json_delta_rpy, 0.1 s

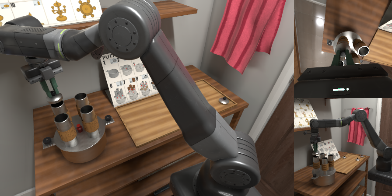R 501 467 299, 0 0 -100, 45 -89 0, 16. Base. Camera -124 322 703, 73 -27 -63, -35 -94 -1

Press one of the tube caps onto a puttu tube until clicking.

{"arm": {"position": {"x": 0.0, "y": -0.1, "z": -3.3}, "grip": 0.06}}
